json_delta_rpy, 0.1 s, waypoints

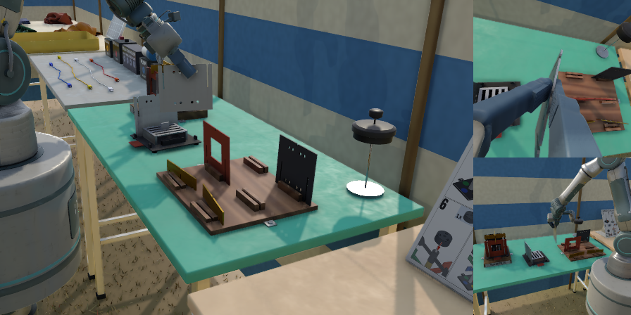R 489 281 1102, 64 -8 -76, -5 -100 6, 3. Camera 194 -995 1369, 30 88 -37, 95 -32 3

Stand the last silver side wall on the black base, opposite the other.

{"arm": {"position": {"x": -7.8, "y": 44.1, "z": -19.4}, "rotation": {"roll": 0.0, "pitch": 0.1, "yaw": 10.0}, "grip": 0.00}}
